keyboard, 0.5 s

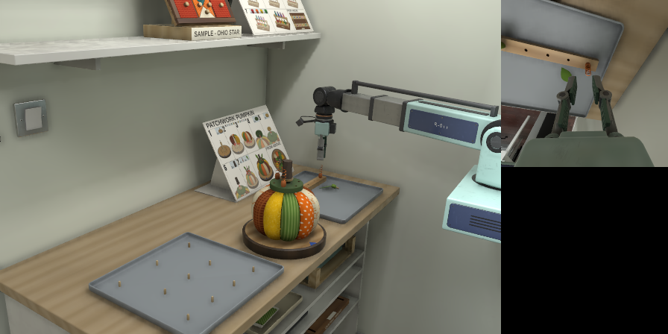R 286 544 1794, 0 100 -2, 32 2 95, 27. Base. Camera 661, 1 32 95, 100 -2 0

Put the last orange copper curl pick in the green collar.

> d1 f9 w1
